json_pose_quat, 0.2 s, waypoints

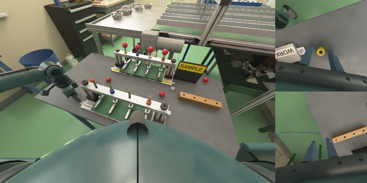R 239 -458 232, 0 0 -100, 48 87 0, 28. L 425 372 15, 0 0 -100, 77 64 0, 44. Base. Head 0 52. Camera 105 0 476, 62 0 -78, 0 -100 0
{"right": {"position": [0.239, -0.458, 0.232], "rotation": [0.001, -0.250, -0.968, 0.000], "gripper": 0.028}, "left": {"position": [0.425, 0.372, 0.015], "rotation": [0.001, 0.422, 0.907, 0.001], "gripper": 0.044}, "base": [0.000, 0.000, 0.000], "head": [0.000, 0.899]}

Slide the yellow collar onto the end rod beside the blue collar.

{"right": {"position": [0.240, -0.458, 0.232], "rotation": [0.002, -0.251, -0.968, 0.000]}, "left": {"rotation": [-0.003, 0.422, 0.907, -0.001], "gripper": 0.004}}
